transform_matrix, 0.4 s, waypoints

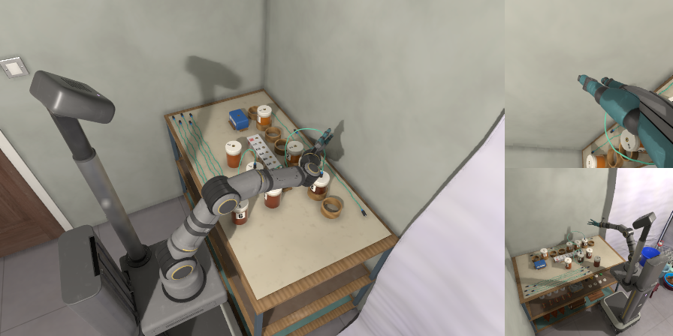R 653 202 431, 15 96 23, 88 -2 -48, 41, tips 58 74 73, 29 123 78, 5 132 82. Base. Camera 63 -509 1187, 30 61 -73, 90 -44 0
matrix: 0.455 0.877 0.151 0.653 -0.277 -0.022 0.961 0.202 0.846 -0.479 0.233 0.431; gripper: 0.041; thumb: 0.058 0.074 0.073; index: 0.029 0.123 0.078; middle: 0.005 0.132 0.082
base: 0.000 0.000 0.000

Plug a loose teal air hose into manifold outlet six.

matrix: 0.454 0.880 0.142 0.654 -0.265 -0.019 0.964 0.200 0.851 -0.475 0.225 0.431; thumb: 0.059 0.073 0.073
base: 0.006 -0.009 -0.002
